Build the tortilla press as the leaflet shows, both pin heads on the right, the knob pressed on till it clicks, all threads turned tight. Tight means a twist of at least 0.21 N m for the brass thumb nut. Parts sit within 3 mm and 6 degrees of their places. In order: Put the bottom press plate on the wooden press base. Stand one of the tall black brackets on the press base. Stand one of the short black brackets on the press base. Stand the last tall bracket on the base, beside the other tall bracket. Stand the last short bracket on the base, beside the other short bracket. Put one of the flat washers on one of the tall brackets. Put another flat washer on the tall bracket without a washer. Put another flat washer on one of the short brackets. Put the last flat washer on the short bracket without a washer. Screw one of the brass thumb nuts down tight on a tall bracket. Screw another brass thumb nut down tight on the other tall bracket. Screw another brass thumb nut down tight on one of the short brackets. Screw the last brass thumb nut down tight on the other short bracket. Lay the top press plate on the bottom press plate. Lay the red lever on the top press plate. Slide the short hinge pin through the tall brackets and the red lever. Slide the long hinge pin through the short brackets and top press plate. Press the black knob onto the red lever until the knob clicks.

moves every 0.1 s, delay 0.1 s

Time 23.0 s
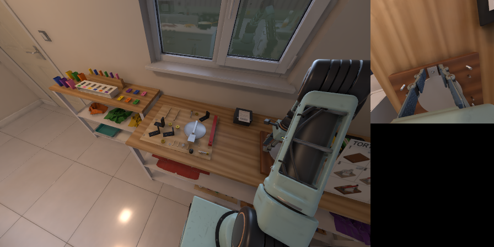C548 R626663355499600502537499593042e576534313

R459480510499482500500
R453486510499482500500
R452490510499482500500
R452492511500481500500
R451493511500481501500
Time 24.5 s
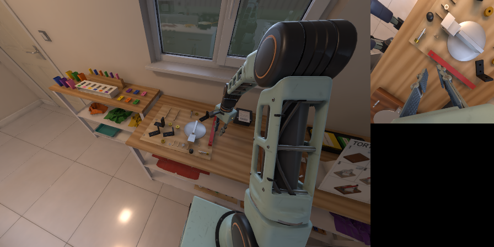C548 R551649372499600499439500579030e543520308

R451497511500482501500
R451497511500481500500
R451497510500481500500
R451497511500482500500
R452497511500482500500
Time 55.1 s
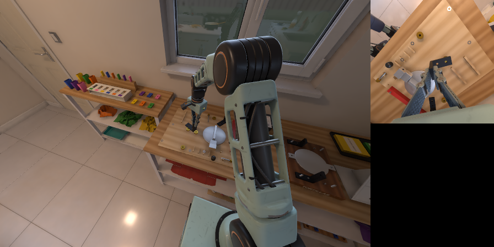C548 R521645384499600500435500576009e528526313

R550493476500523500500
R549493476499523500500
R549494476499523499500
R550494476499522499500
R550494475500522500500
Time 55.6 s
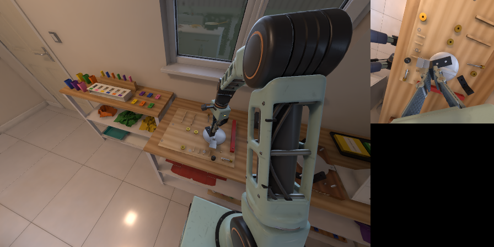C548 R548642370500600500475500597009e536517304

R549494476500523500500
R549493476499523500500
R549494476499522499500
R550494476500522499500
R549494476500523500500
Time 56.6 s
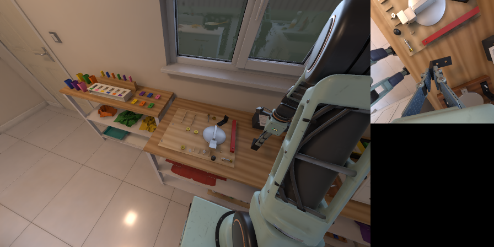C548 R602636343499600500558500581009e553511294

R550494476500523499500
R550494476500523499500
R549494476499523499500
R550494476500523499500
R549494476500522499500
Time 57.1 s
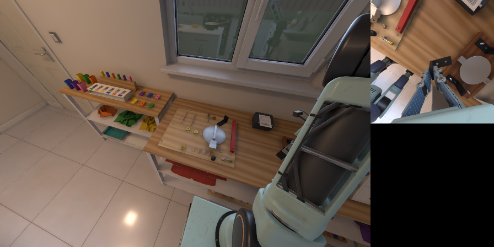C548 R630633329499600500588501548009e563514296

R549493475500522499500
R549494476500522499500
R550494476500523499500
R550494475500523499500
R549494476500523499500
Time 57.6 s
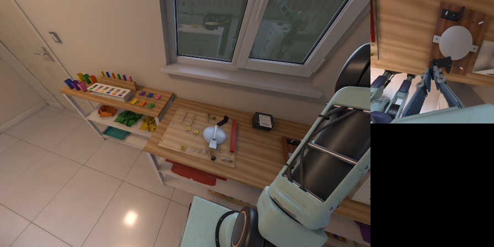C548 R657630315499600500600501507009e577522299

R548495476500523499500
R542505479500522499500
R534517483500520499500
R519527491500514499500
R506531497500508499500
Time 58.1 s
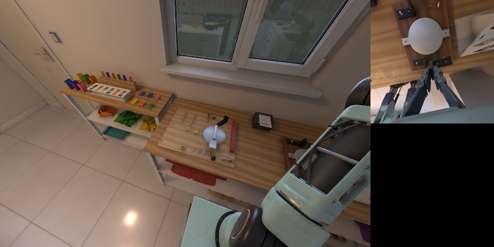C548 R679634304499600500594501467009e595535299

R499526501
R499518501
R500512500
R500508500
R499504500
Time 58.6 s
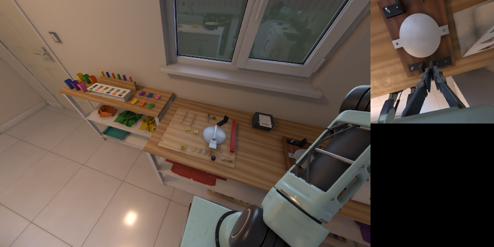C548 R680646304500600501593501463009e599541301

hold
hold
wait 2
R500503500500500499500
R500508499
R500510500499500499500
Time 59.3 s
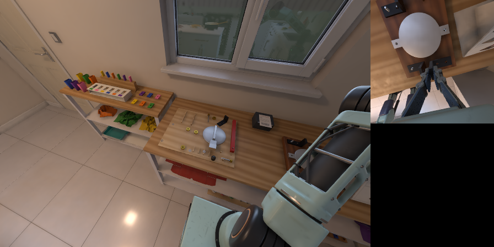C548 R680647304500600501593500463009e599541301

R500509500
R499509500
R499509500
R500507500
R501506500
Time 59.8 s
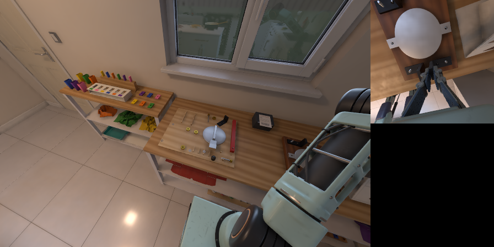C548 R679653304501600500593499463009e600544303

hold
hold
hold
R499500500500500500510
R500500500500500500507
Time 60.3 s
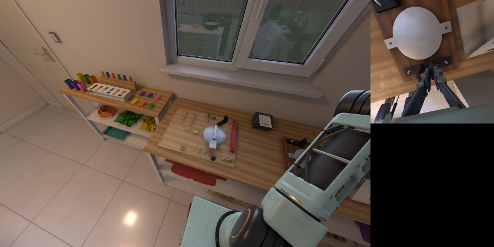C548 R680655304501600500593499463009e600545303

hold
hold
R499496499
R499488499
R496479504500499500500
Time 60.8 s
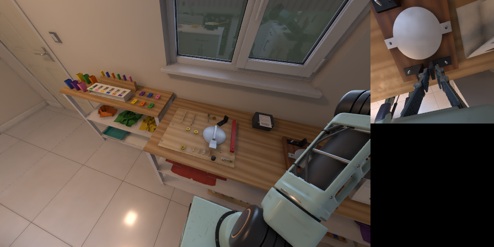C548 R680655304501600500593499463018e600544303

R491473511500497500500
R482474522500494500513
R473481532500492500500
R467490539500491500500
R465495541500490501500
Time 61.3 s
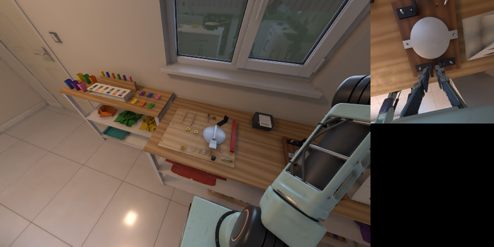C548 R672643313501600500596499470026e591536304

R464498541500490501500
R465501541500491500500
R465502541500491500500
R465503541500490501500
R465504541500490501500
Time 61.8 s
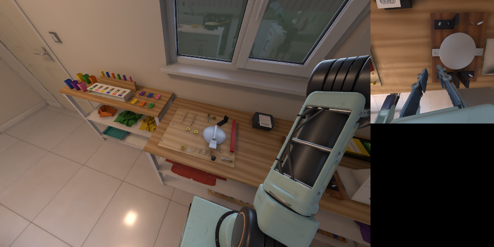C548 R653642335501600500599499488029e577532310

R466504540500491500500
R466504540500491500500
R465505541500490500500
R465505541500491500500
R465504541500491500500
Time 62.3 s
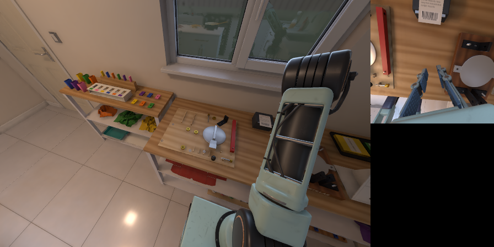C548 R636644356501600500600499505029e567533317

R465504540500490501500
R466504540501490501500
R466504541501491500500
R465504540500491500500
R465505541500490500500
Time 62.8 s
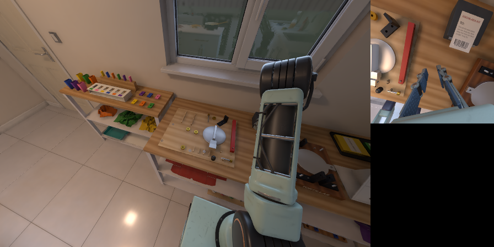C548 R617646378501600500597499523029e558539324

R466505540501490500500
R466506540501491500500
R465506541500491500500
R466508540500491501500
R469509537501491501500
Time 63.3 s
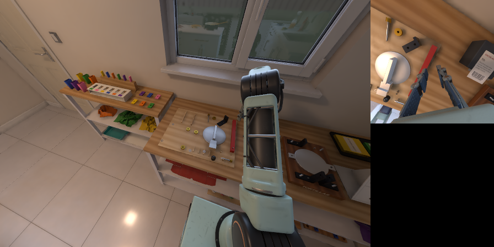C548 R596649403501600499591499542029e553551332

R474510531501492500500
R478511526501494500500
R486511518501496500500
R493509510501497501500
R497506504
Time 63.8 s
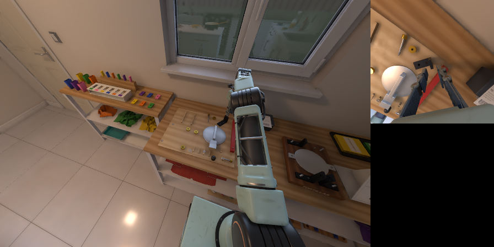C548 R583655419501600500584499554029e552568338

hold
hold
hold
R500507501500499500500
R499513501
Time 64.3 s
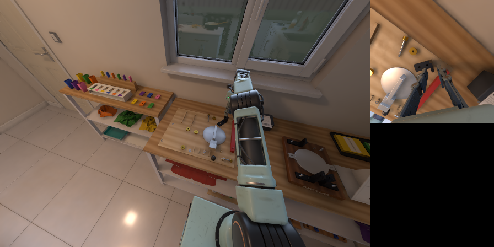C548 R582656420500600500584500555029e553570338

R500517500
R500515500
R500515500
R499514500
R499511500
